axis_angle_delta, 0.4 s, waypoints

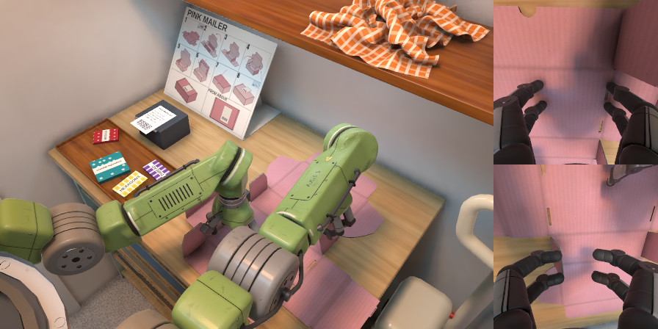R 636 -92 869, 1 13 -99, 1 99 13, 40, tips 18 -25 129, 18 31 131, -18 31 131, -18 -25 129. L 496 40 816, 1 -1 -100, 1 100 -1, 95, tips 18 54 147, 18 -57 146, -18 -56 147, -18 56 146. Base. Camera 146 -325 1580, 51 48 -71, 68 -74 0

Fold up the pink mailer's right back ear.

right position: 0.1 3.0 -3.3; rotation: 0.76 0.62 -0.18 0.5; gripper: 4.6; thumb: 0.0 -0.7 0.3; index: 0.0 0.0 0.0; middle: 0.0 0.0 0.0; ring: 0.0 -0.7 0.2
left position: -0.2 0.1 -1.1; rotation: 0.67 0.71 -0.20 0.9; gripper: 9.4; thumb: 0.0 0.1 0.0; index: 0.0 0.2 0.1; middle: 0.0 0.1 0.1; ring: 0.0 -0.7 0.1
base: 0.0 0.0 0.0
